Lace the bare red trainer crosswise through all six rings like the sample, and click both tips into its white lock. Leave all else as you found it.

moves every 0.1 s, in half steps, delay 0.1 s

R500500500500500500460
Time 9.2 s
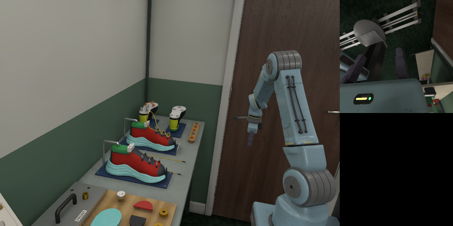C519 R610625529499600500534500594072e602521466

R492502496500492500460
R479504493500482500460
R458506485500464500460
R436510474500442500468
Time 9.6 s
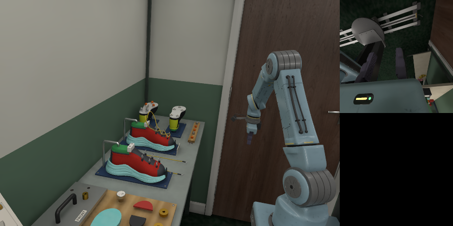C519 R607625528499600500525500597038e602521466

R420514467500428500500
R414514466500424500500
R411514466502422499500
R409514462500420497500
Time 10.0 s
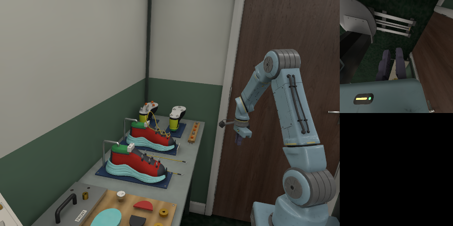C519 R590628521499600500472500596013e599520463

R410514464499422498500
R413514464500422500500e484504500
R413514464500422500500
R412514463500420500500
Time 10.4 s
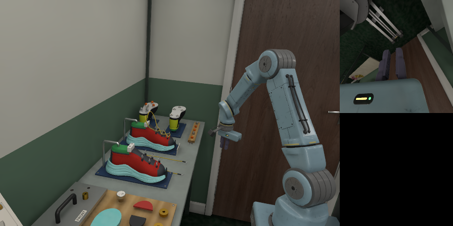C519 R570631513500600500422500563013e594520462

R413516464500422500500
R415514463500422500500
R415514463500422500500
R412514463500422500500
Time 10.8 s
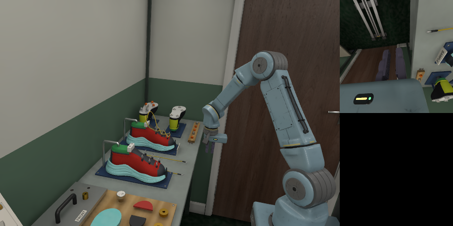C519 R551634505500600499400500508013e588522462

R415516463500422500500
R413514461500420500500e468522515
R415514463500422500500e468524515
R417514466501422502500e464526513
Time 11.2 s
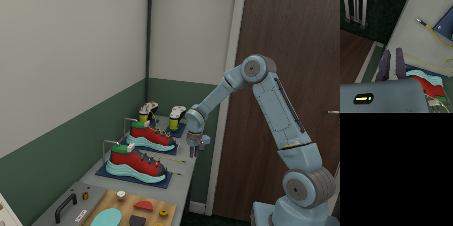C519 R533637496500600500414500450013e580526464

R430516469500422500500e468528515
R446518474500424500500
R466518486500432500500
R488516494501444502500
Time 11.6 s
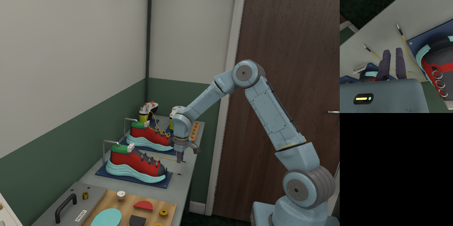C519 R519641490500600500455500411013e574532468

R499512498501464502500
hold
R500500500500498500500
hold
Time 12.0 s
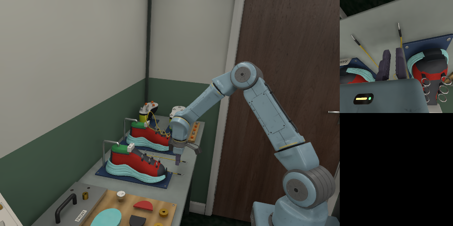C519 R518643490500600500476500403013e573534470

R501500502
R502506499
R501514494
R498524488
R499534486
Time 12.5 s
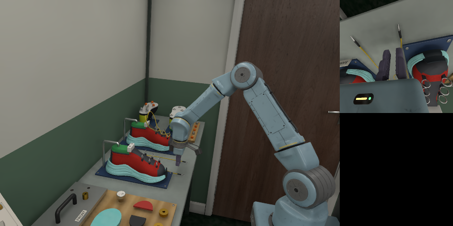C519 R518644489500600500476500403013e573535470

R500540484500498500500
R500536484
R501528492
R500520497500500500487
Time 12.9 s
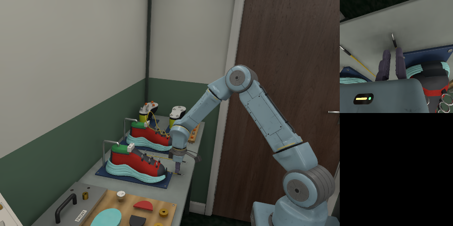C519 R518652486500600500476500403013e569538471

R499512498
hold
hold
hold
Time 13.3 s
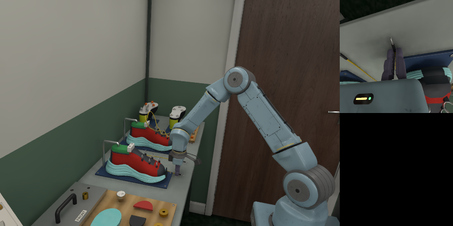C519 R518654486500600500476500403005e567539471

hold
hold
R500496500500510500500
R500484500502526499500
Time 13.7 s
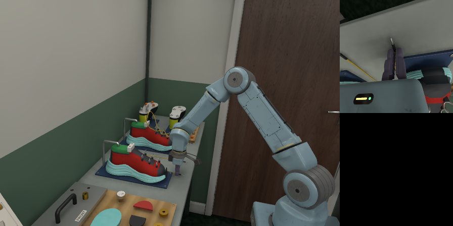C519 R518654486500600500476500403004e567539471

R497466500502546499500
R496456501503564498500e499474470
R492458503502574496500
R491466507501576494500
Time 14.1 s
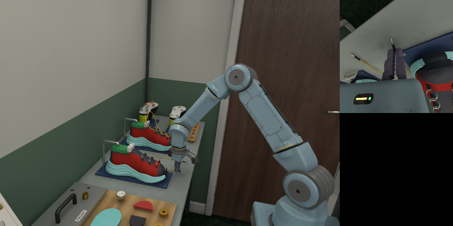C519 R518648486501600501447502415004e567535466

R489472506501576494500
R488476504501576494500
R489478506498576494500
R489478509498576494500
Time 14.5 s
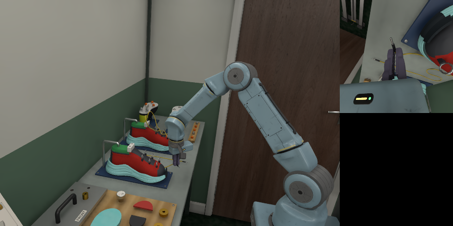C519 R515642487506600500409506459004e564533460

R489478509498576494500
R488478507499576496500e487504490
R488480507501578494500e488504492
R491480507499578493500
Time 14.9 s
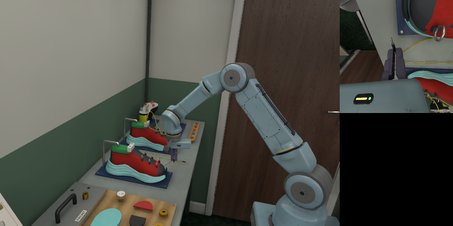C519 R513637489509599494402510515004e561533457

R489480506498576494500
R489478506499576496500
R490480500499576496500
R491484495498576494500
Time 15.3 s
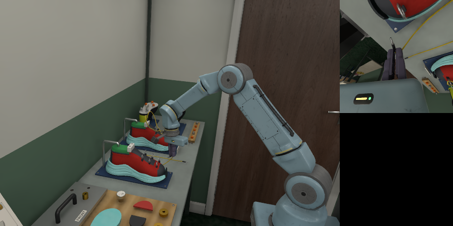C519 R511632490509599488427514567004e558534454

R490490487496576495500
R491494479496578498500
R492500468496578498500
R491506459494576499500e500486474
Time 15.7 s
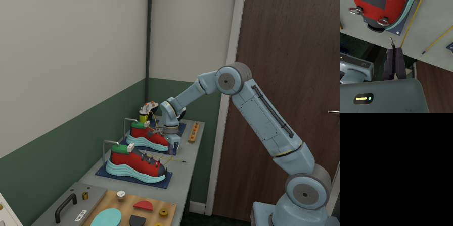C519 R509630487504598482477518596004e556533450

R491514463496560501500e501490482
R497522480498536501500
R500520490500516500500
hold
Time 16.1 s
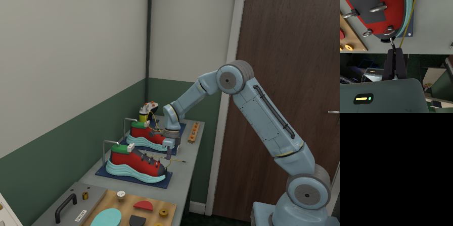C519 R507632480496598480520521596004e555531446

hold
hold
R498500501499500498500
R494500499498498494500
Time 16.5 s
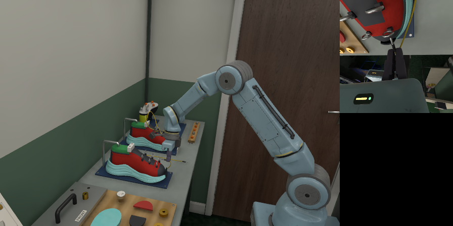C519 R507634480495598480522520595004e555531446

R490500497497498490500
R487498500498498491500
R485498504499496496500
R484500505500492500500
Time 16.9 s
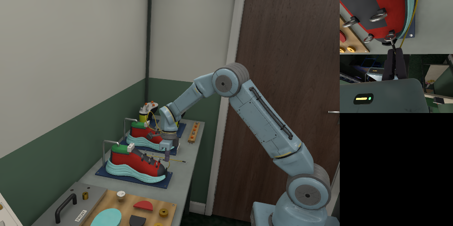C519 R505633480501598478522521595004e552534446

R484502505500488500500
R485500504500488500500
R485500504500488500500
R490502503500490500500
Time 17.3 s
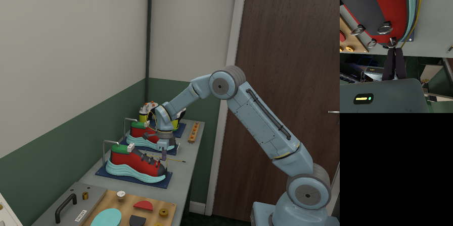C519 R502633481503598478515521597004e550536447

R494504502500492500500
R497504500
R497504500500498500510
R498502501500498500508
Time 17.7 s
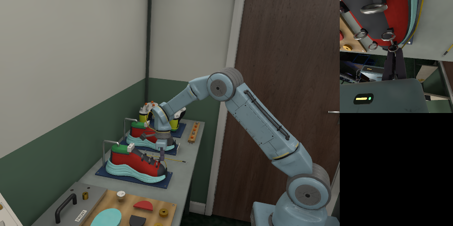C519 R500634481504598479509521597004e549538448

hold
hold
hold
R500492503
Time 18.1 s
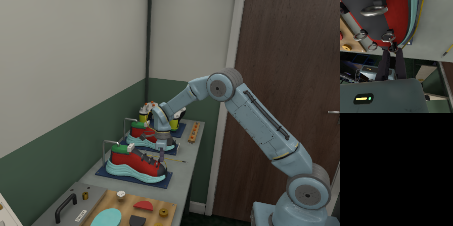C519 R500634482504598479508521597014e548538448

R501482507501502502500
R502476509501502507500
R502474506501500514500
R498480504501500514500
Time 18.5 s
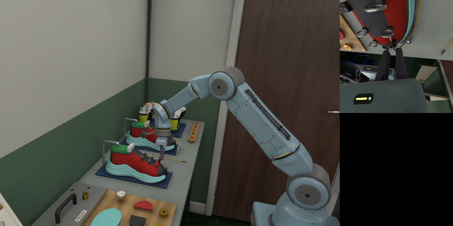C519 R500631483502598479509521597014e550536448

R494488502502502512500
R494496502501500507500
R498498501
hold
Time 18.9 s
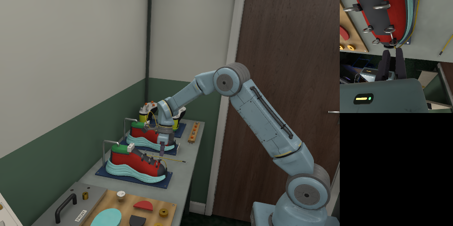C519 R499628483494598480507521598014e554533448

hold
R490500500500502510500
R479498499501502517500
R476500499502502519500
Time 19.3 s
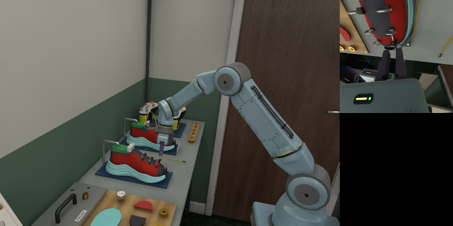C519 R498628483489597480507521598014e554533448

R476504499502502519500
R484516500501502514500
R492524496
R495526497
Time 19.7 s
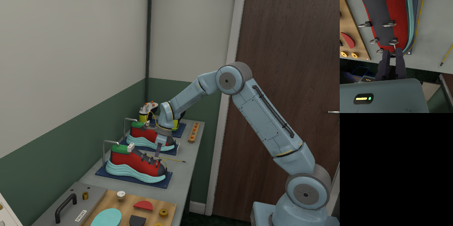C519 R494630483477596481506521598014e556533450

R495520497
R498516497
R498512497
R499506498
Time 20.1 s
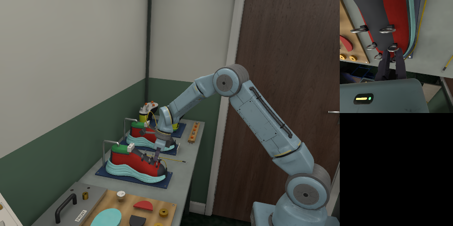C519 R493634482477596481506521598014e554535451

R499504498500500500486
hold
hold
hold
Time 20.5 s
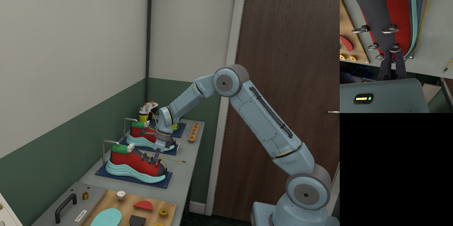C519 R493634481477595481505521598008e553535451

hold
hold
R498504501501500502500
R498500501503500513500
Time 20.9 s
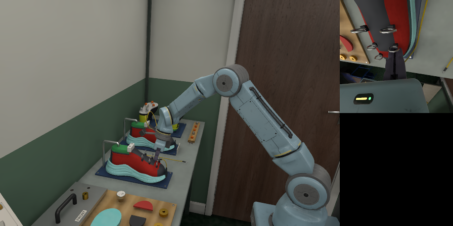C519 R493635482477595481506521598002e554535451

R501494502505502529500e545478525
R501490502509506537500
R500490503511512537500
R496492501512512531500
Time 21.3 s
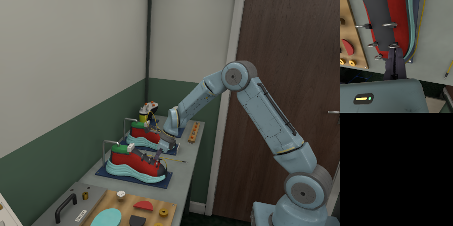C519 R493633482457589487505517598002e561531455

R497494502511512527500
R500496503510510525500
R500498503506508521500
R500498503505506516500
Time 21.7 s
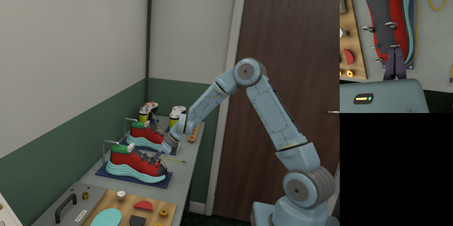C519 R492632482440580498511511599002e574530465

R497498500507506515500
R498498501507506515500
R497494502505504516500
R494492502506502523500e554578572
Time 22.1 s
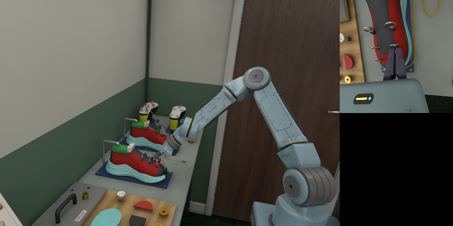C519 R492632483431573504514508599002e589541484

R493490501507502528500e557590572
R494488502506500523500e545580556
R493488501504500518500e533560538
R493486501503500513500e519538521
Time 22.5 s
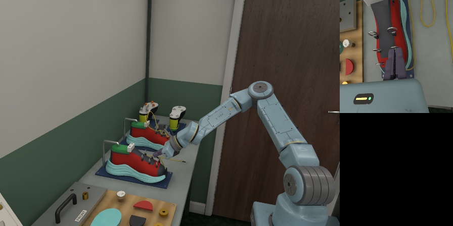C519 R491629483420560508514506599002e600558498

R494488499502500509500e512522511
R497492500502500506500e508510507
hold
hold
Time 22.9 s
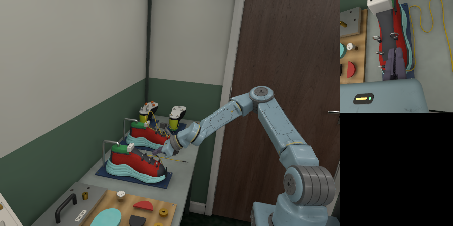C519 R490627483416554509514506599002e603564501

R502500499500498497500
R498498494500496487500
R496494488501494476500
R495488484503494472500e441386419
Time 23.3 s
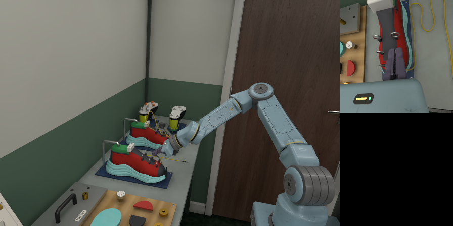C519 R490627483420559507512505599002e601560499

R496488482502494470500
R495490484501496476500
R489490483500498484500
R490498485500500487500
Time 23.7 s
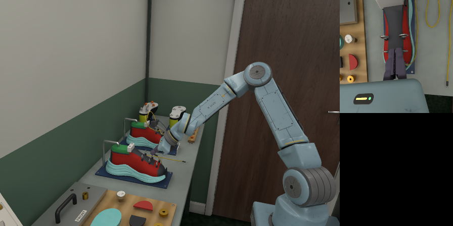C519 R488625479432573505509501600002e587536479

R488500484500500490500
R487498480500500490500
R489500483500500490500
R485496478500500490500
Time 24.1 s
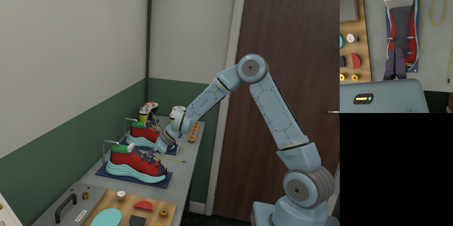C519 R486624475438578505508501600002e574527461

R482502474500500487500e447490420
R477506465499500486500e449498429
R474508464499500486500e453504435
R476520457500500487500e455510449
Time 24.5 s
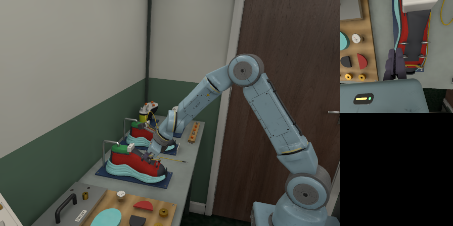C519 R481625469445584504508501600002e563524443

R476546447500500490500
R476566447500500487500
R476576457499498480500
R475572469497496474500
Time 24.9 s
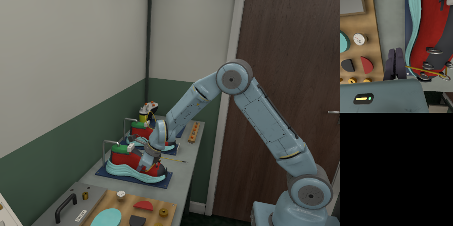C519 R476636458454589503508500600002e552529434

R478568485496496470500
R478560495499496473500
R478554497500498484500
R477538500
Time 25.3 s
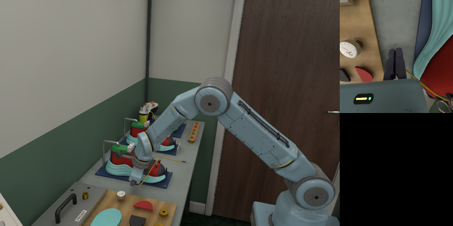C519 R471650455473596501505500600002e536542423

R476518501
R479506499500500500510
R487502500500500500508
hold
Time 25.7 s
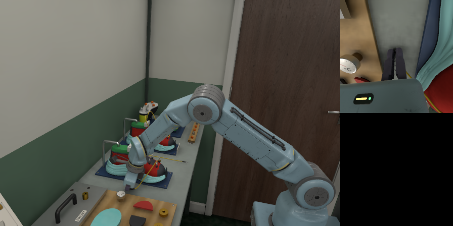C519 R467654455474596501505500600010e531549422

R501498502
R501494502
R500486503
R505482503501496494500
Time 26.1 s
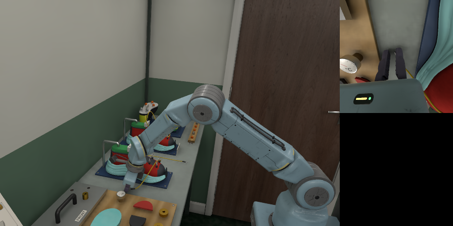C519 R467653455473596501505500600014e531549422

R517480502500492484500
R524482499499490476500
R529486498500490472500
R526490500502492473500
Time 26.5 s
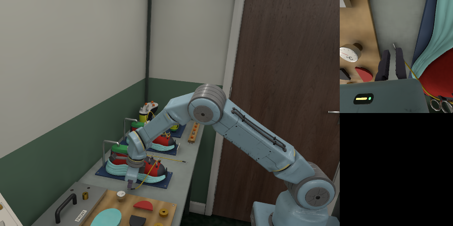C519 R470649456486599500499500600014e531548419

R522492498501492479500
R516494500500494484500
hold
hold
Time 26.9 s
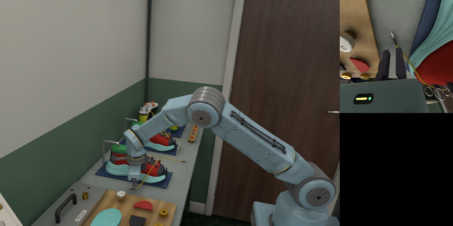C519 R475647456500600500494500600014e529549417

hold
R501508502500498500500
R502518503500494500500
R504528505500492500500
R502530506500492500500
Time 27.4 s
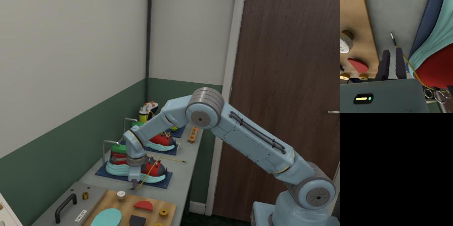C519 R475649456500600500492500600014e529550417

R500524503
R500514500498498501486
R500508500
R500504500500500500500
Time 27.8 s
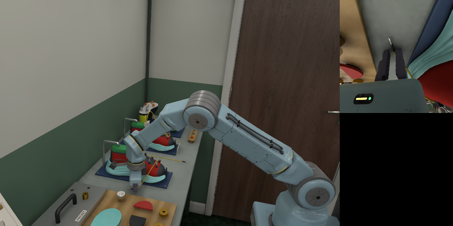C519 R475654456500600500488500599013e527553419

hold
R500500500
hold
R500498500
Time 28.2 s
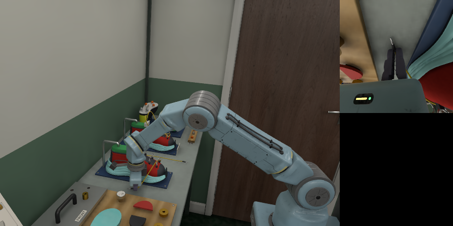C519 R475655456500600500488500599004e527553419

R500488500502504499500
R503472500503510498500
R512448503506522498500
R527430505509536495500
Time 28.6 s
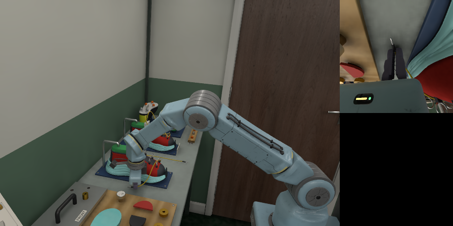C519 R475652457501600501491499600004e528552417

R545426508509546493500
R559430510510550490500e530458466
R564432513511552488500
R561438516511554488500
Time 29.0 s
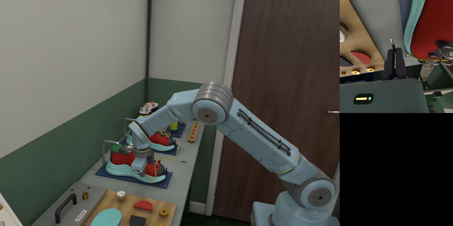C519 R484637458507600506523492597004e534543410

R546458530510554487500
R531480542508550488500
R515504534505534491500
R506518518503516495500
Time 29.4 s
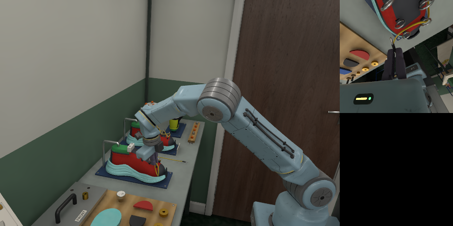C519 R494627464519598509557482580004e535541406

R501516507
hold
hold
hold
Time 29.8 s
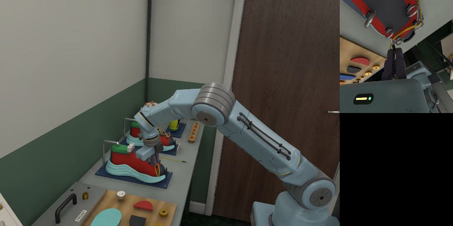C519 R495629467522597509562479575004e533544407

R497500502495498494500
R495502507488498489500
R492504509491500492500
R490504510498500497500
